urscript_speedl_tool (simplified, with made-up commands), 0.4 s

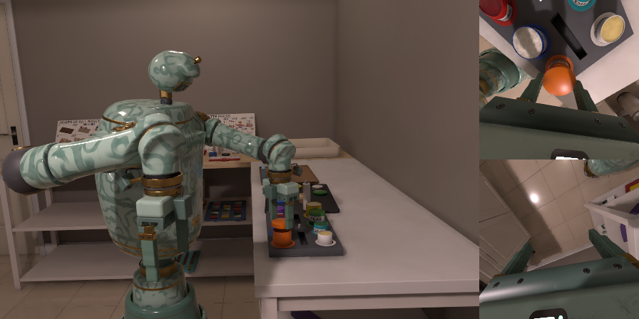R -136 298 661, 1 100 -1, 27 0 96, 110. L 104 397 1105, 1 100 1, 54 0 -84, 58. Base. Camera 490, -1 19 98, 100 4 0

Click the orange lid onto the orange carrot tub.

right: speedl(in_tool([0.000, 0.000, 0.000, 0.00, 0.00, 0.00]), a=5)
right: rq_move(0)
left: speedl(in_tool([0.001, -0.005, 0.031, 0.00, 0.00, 0.00]), a=5)
left: rq_move(144)
set_base([0.000, 0.000, 0.000])
